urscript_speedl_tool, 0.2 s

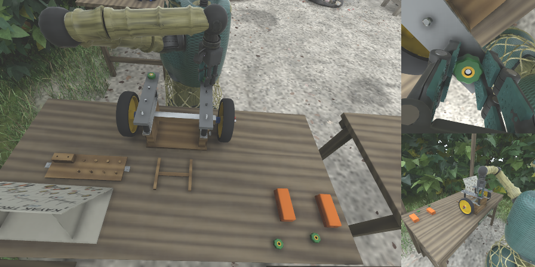R 65 512 640, 0 100 0, -55 0 84, 30. Base. Camera 768, 6 82 57, 100 -8 0

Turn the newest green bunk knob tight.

speedl(in_tool([0.000, -0.002, 0.000, 0.01, 0.00, 1.96]), a=5)
rq_move(204)
set_base([0.000, 0.000, 0.00])
